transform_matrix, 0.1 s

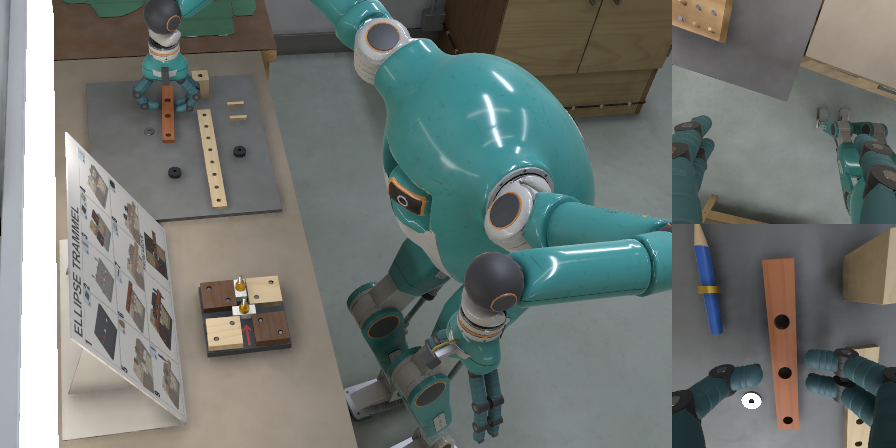R 441 -473 27, 0 0 -100, -94 34 0, 34, tips 0 -26 129, 12 25 131, -12 25 131. L 353 463 238, 0 0 -100, 0 -100 0, 126, tips 0 75 145, 12 -74 147, -12 -74 147. Base. Camera 929 986 1339, -37 -57 -73, -89 46 9
right matrix: -0.338 -0.941 -0.004 0.441 -0.941 0.338 0.002 -0.473 0.000 0.004 -1.000 0.027; gripper: 0.034; thumb: 0.000 -0.026 0.129; index: 0.012 0.025 0.131; middle: -0.012 0.025 0.131
left matrix: 1.000 0.000 0.000 0.353 0.000 -1.000 0.001 0.463 0.000 -0.001 -1.000 0.238; gripper: 0.126; thumb: 0.000 0.075 0.145; index: 0.012 -0.074 0.147; middle: -0.012 -0.074 0.147
base: 0.000 0.000 0.000

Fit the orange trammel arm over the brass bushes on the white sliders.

right matrix: -0.339 -0.941 -0.004 0.441 -0.941 0.339 0.002 -0.473 0.000 0.004 -1.000 0.016; thumb: 0.000 -0.026 0.130
